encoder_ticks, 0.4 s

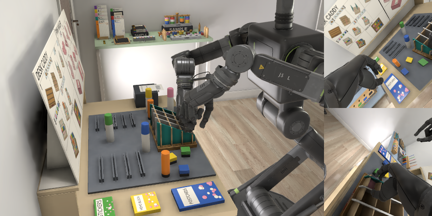R joints 70 19 -71 106 68 -68 -13, 409 79 85, 17 -1 -99, 0 100 0, 40, tips 15 19 124, 24 74 125, 6 75 125, -10 42 59, -22 40 52. L joints 109 79 -87 115 86 -71 23, 451 341 239, 0 0 -100, -97 25 0, 14, tips 15 -32 125, 24 -61 126, 7 -62 125, -10 -41 66, -21 -39 60. Torso joints 254. Base. Camera 693 1106 676, -17 -88 -44, -98 19 -2
2842,2265,1239,3255,2819,1278,1904,40,15,19,124,24,74,125,6,75,125,-10,42,59,-22,40,52,3293,2950,1060,3358,3030,1244,2313,14,15,-32,125,24,-61,126,7,-62,125,-10,-41,66,-21,-39,60,254,0,0,2048

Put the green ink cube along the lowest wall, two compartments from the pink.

2845,2266,1241,3256,2822,1275,1905,41,15,19,125,24,74,125,6,74,125,-10,39,64,-21,39,60,3290,2949,1059,3363,3025,1247,2320,21,15,-27,125,24,-66,126,7,-66,125,-10,-41,65,-21,-39,60,254,0,0,2048
